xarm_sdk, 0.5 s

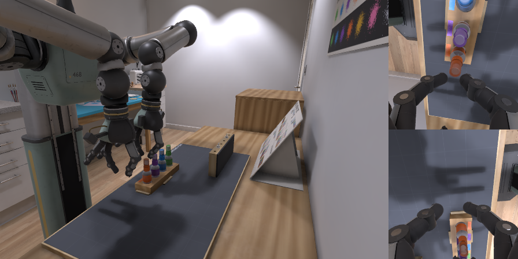R 426 -200 155, 0 1 -100, -100 1 0, 26, tips 0 -23 145, 23 103 129, 0 21 147, -23 102 130. L 414 -67 151, -11 -9 -99, 99 0 -11, 15, tips 0 18 145, 23 -102 129, 0 -15 146, -23 -99 133. Base. Camera 815 -634 440, -36 89 -29, 92 38 2
right.set_servo_cartesian([426.2, -200.3, 154.9, 179.9, 0.7, -90.5])
right.set_gripper_position(177)
right.move_thumb(0.0, -22.8, 144.9)
right.move_index(23.0, 102.7, 129.2)
right.move_middle(0.0, 21.2, 146.6)
right.move_ring(-23.0, 101.6, 130.1)
left.set_servo_cartesian([413.9, -66.9, 150.6, -173.6, 4.9, 90.5])
left.set_gripper_position(103)
left.move_thumb(0.0, 17.8, 144.7)
left.move_index(23.0, -101.7, 129.2)
left.move_middle(0.0, -15.2, 146.2)
left.move_ring(-23.0, -98.8, 132.5)
base.move(0.0, 0.0, 0.0)

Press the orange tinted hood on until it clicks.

right.set_servo_cartesian([425.8, -199.9, 154.5, 179.9, 0.8, -90.5])
right.set_gripper_position(182)
right.move_thumb(0.0, -23.2, 145.0)
right.move_index(23.0, 103.0, 128.9)
right.move_middle(0.0, 21.6, 146.3)
right.move_ring(-23.0, 103.0, 129.2)
left.set_servo_cartesian([413.2, -66.2, 148.3, -172.9, 0.2, 90.1])
left.set_gripper_position(11)
left.move_thumb(0.0, 10.6, 144.6)
left.move_index(23.0, -102.3, 128.6)
left.move_middle(0.0, -7.8, 146.3)
left.move_ring(-23.0, -103.0, 128.7)
base.move(0.0, -0.1, 0.0)
